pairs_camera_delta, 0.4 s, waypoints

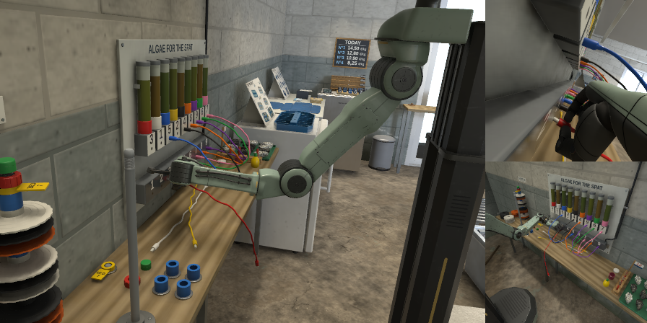R -237 75 1414, -27 60 76, 21 -73 65, 1, tips 23 41 129, 25 68 131, 8 54 76, -13 51 67. Camera 1400, 5 -95 -31

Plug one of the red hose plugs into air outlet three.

position x=-2 y=-3 z=-4 rotation rx=+0.1 ry=+0.0 rz=+0.0 grip=-1 thumb thumb_x=+3 thumb_y=+14 thumb_z=-7 index index_x=+3 index_y=-15 index_z=-8 middle middle_x=+0 middle_y=-1 middle_z=+0 ring ring_x=+0 ring_y=-1 ring_z=+0
